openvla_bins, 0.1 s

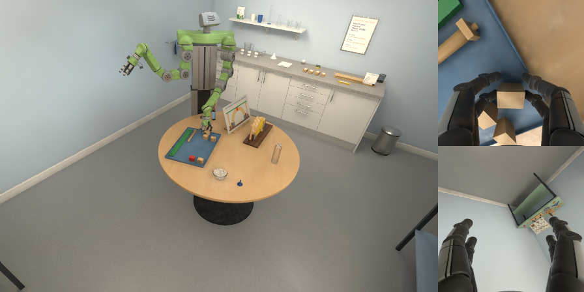R -783 -609 1980, -65 75 13, 15 30 -94, 126, tips 18 -74 147, 18 74 147, -18 74 147, -18 -74 147. L -126 -137 2302, -6 79 61, 77 -35 53, 33, tips 18 25 146, 18 -24 146, -18 -29 146, -18 29 146. Base. Camera 1332, 6 -79 -61

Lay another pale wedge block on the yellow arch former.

128 128 128 128 128 128 255 128 128 128 128 128 128 128 128 128 128 128 128 128 122 123 128 128 128 80 128 128 128 128 128 128 128 128 128 128 128 128 128 128 128
